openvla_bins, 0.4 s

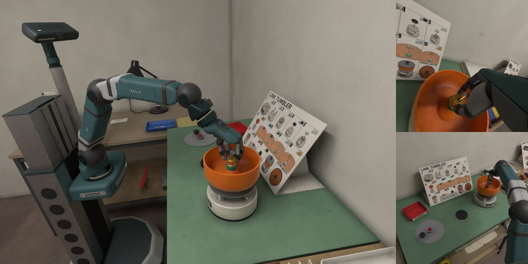R 106 80 687, 15 84 52, 82 19 -53, 11, tips 9 29 124, 18 66 126, 7 44 70. Camera 575, -8 -89 -44

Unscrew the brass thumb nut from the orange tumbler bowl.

128 128 128 128 128 128 0 127 131 129 129 126 128 128 128 128
